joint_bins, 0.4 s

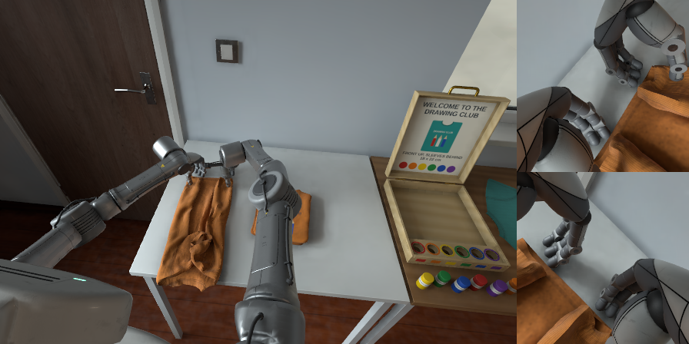R joints 87 19 -109 32 -66 36 -168, 830 -17 18, -7 -2 -100, 95 29 -7, 47, tips 13 19 134, 25 82 135, 7 82 135, -11 83 132. L joints 56 22 -42 66 41 -65 19, 816 109 17, -5 2 -100, -92 38 5, 47, tips 13 -19 134, 25 -82 135, 6 -82 135, -11 -83 132. Torso joints 634. Base. Camera 25 -223 863, 71 7 -70, 13 -99 4

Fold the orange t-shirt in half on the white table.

130 131 126 135 125 126 134 89 128 131 128 128 124 128 128 124 128 128 123 128 126 129 128 132 127 126 129 89 129 123 128 128 131 129 128 133 128 128 134 128 128 128 128 128
